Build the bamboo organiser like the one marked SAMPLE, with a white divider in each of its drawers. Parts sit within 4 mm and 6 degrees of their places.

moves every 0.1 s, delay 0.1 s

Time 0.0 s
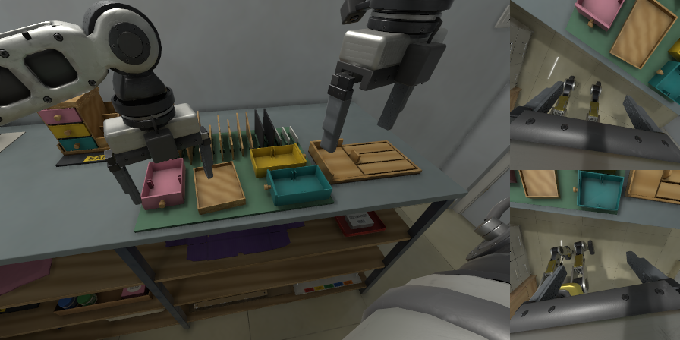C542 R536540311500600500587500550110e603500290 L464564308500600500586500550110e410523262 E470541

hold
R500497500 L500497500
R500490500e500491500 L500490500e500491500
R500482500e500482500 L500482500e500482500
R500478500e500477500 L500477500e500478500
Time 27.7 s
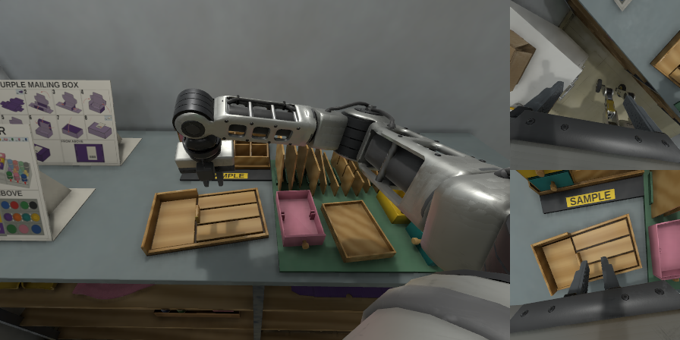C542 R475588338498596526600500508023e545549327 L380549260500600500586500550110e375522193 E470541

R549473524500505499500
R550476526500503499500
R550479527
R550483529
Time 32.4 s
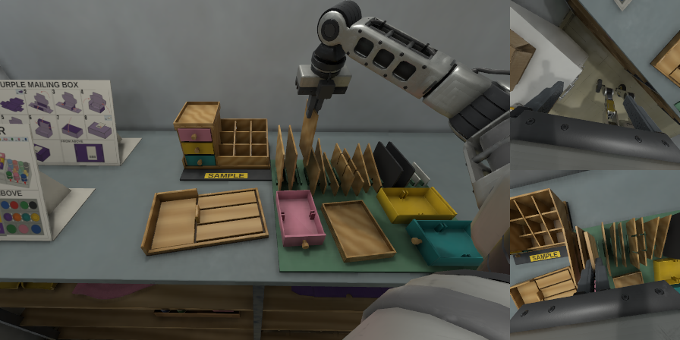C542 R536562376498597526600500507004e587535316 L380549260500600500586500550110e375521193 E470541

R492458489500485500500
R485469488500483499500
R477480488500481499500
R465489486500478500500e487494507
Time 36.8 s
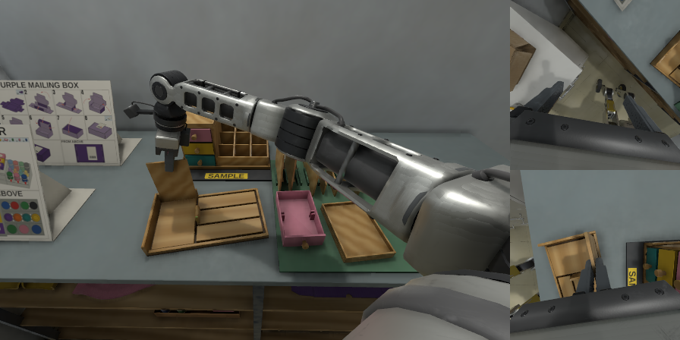C542 R440591351474597495483500599016e519545322 L380549260500600500586500550110e375522193 E470541

hold
R502494500
R505484501
R507474501500501501500e509487506
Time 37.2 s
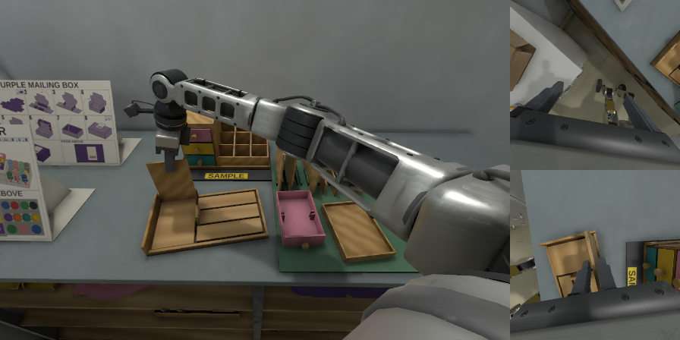C542 R441588352474597496483500599016e520544323 L380549260500600500586500550110e376522193 E470541

R509468501500503500500
R515464503500509500500
R523461505500518500500
R534461508500526500503
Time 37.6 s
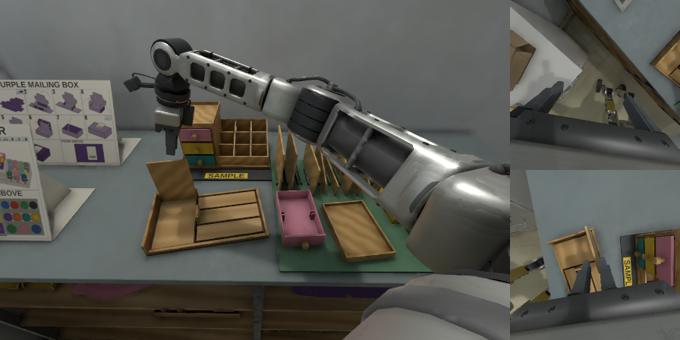C542 R448572353474596500498500600016e527537326 L380549260500600500586500550110e376522193 E470541

R543462509499530500500
R549467510499531500500
R554474510500532500500e544490503
R557482511500532499500e545492500
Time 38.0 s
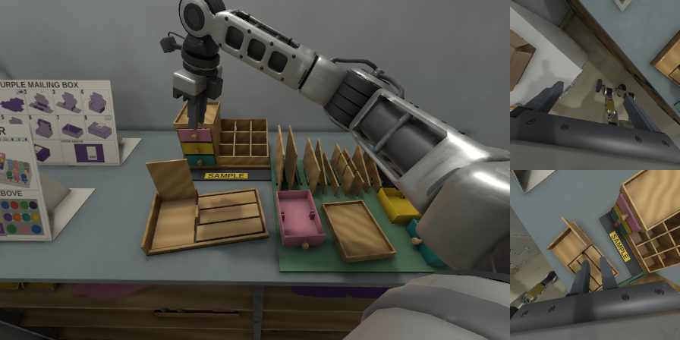C542 R469558357476596512543500590019e545533329 L380549260500600500586500550110e376522193 E470541

R558491511499532499500e542497497
R556501512499533500500e542503494
R555509513499533500500
R553518515499532500500
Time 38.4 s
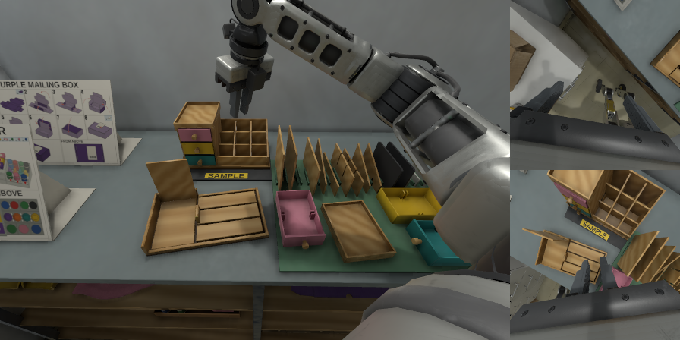C542 R491556362483596520577500563019e559532328 L380549260500600500586500550110e376521193 E470541

R549527518500532500500
R542533520500530499500
R534536520499527499500
R524533517500522500500
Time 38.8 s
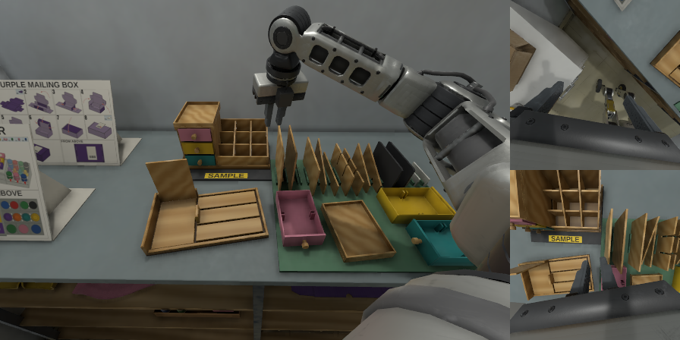C542 R513570371496597525599500516019e574538323 L380549260500600500586500550110e375521193 E470541

R515525512500516500500
R508515507500510500500
R503506503
hold
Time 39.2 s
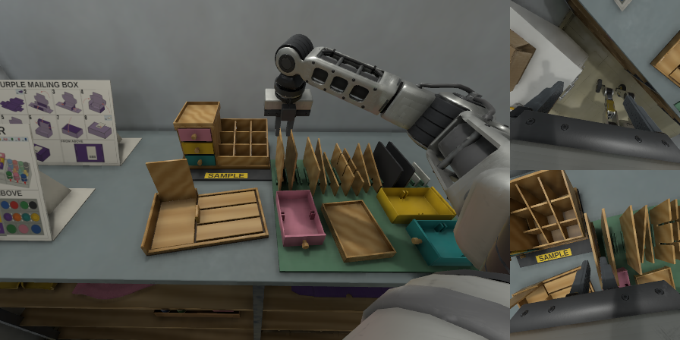C542 R517578375500597525600500500019e575541322 L380549260500600500586500550110e376521193 E470541

hold
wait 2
R500508502
R500516504500499500500
R500521505
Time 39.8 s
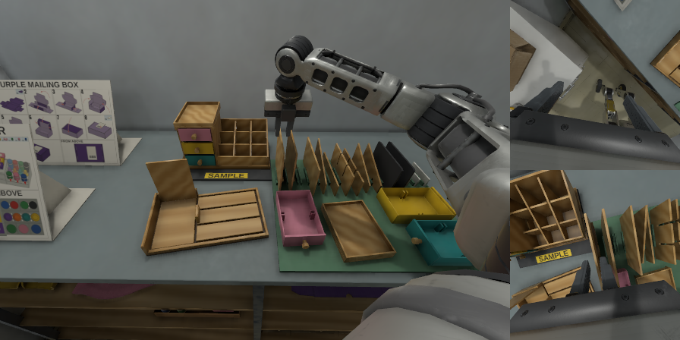C542 R517580376500597525600500500019e575542322 L380549260500600500586500550110e376521193 E470541

R500521506e499503500
R500518505
R500513504
R500508502
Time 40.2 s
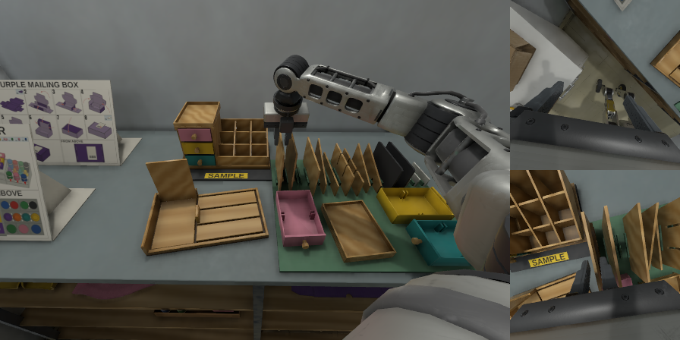C542 R517589378500597525600500501019e575543322 L380549260500600500586500550110e376521193 E470541

hold
hold
R500500500500500500481
hold
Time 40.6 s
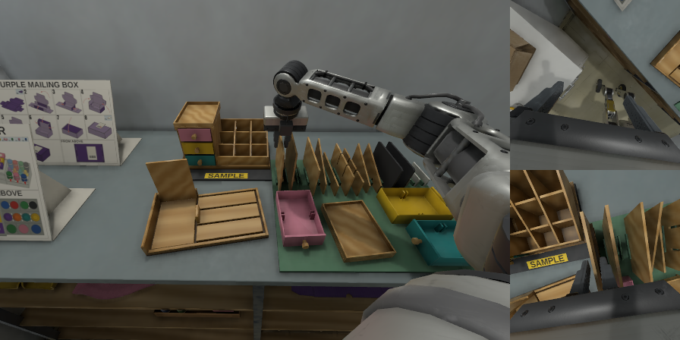C542 R517590378500597526600500501019e575544322 L380549260500600500586500550110e375522193 E470541

hold
hold
R500499500
R500492500
R500483500
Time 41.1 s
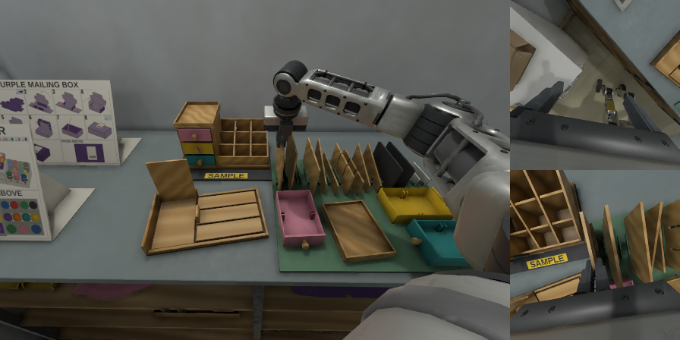C542 R517590378500597525600500501004e575544322 L380549260500600500586500550110e375521193 E470541

R500474500
R499469500
R499474500
R500482500
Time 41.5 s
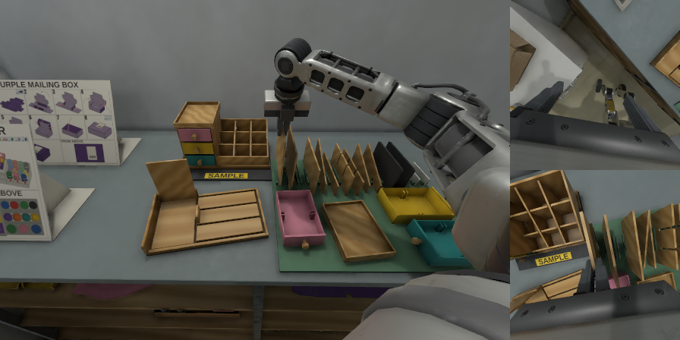C542 R517577378500597525600500501004e574540323 L380549260500600500586500550110e376521193 E470541

R500491500
R500497500
hold
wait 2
R494496492
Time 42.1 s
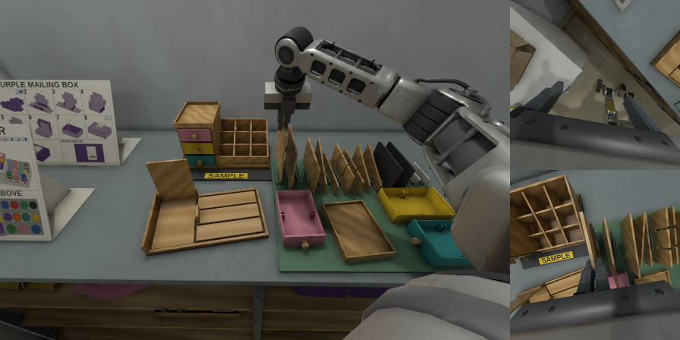C542 R517575378500597525600500501004e574539323 L380549260500600500586500550110e375521193 E470541

R486491483500499500500
R476486474500498500500
R469485468500497500500
R462489463500495500500e481497507
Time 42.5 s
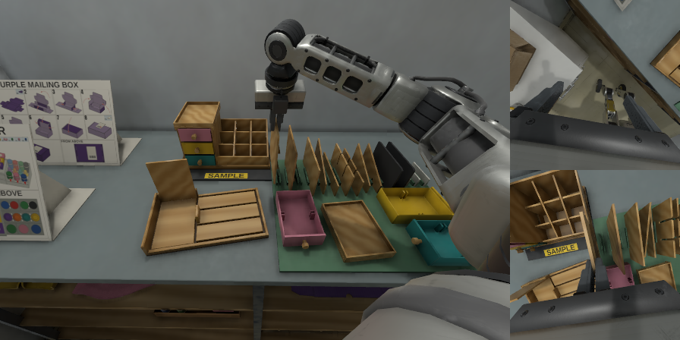C542 R507570368499597526600500504004e570539324 L380549260500600500586500550110e375521193 E470541

R457493460500494500500e475497508
R455497459500494500500e472496508
R455501459500493500500e472494507
R454501459500494501500e467486507
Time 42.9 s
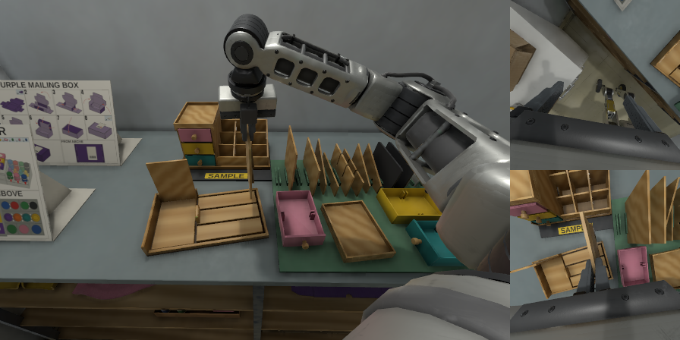C542 R491568352498597526599499511004e562538327 L380549260500600500586500550110e376522193 E470541

R454499459500496501500e463484505 Le500501500
R453497462e457482503 Le500498498
R451497465e453486500
R448500470e446493495
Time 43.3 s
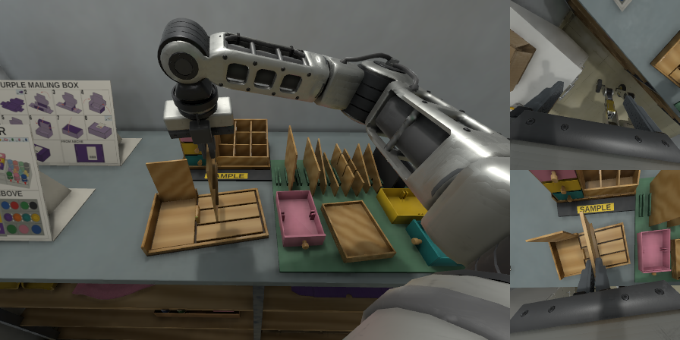C542 R468568332496596526599500517004e539530329 L380549260500600500586500550110e375521193 E470541

R446503476e446496491
R447508482
R450511488
R460515494
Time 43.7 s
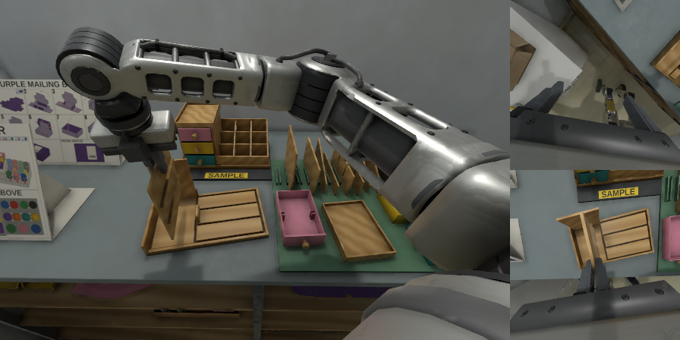C542 R447570324496597526599500516004e522529325 L380549260500600500586500550110e376521193 E470541

R471516500
R480520505
R485523508
R489521508
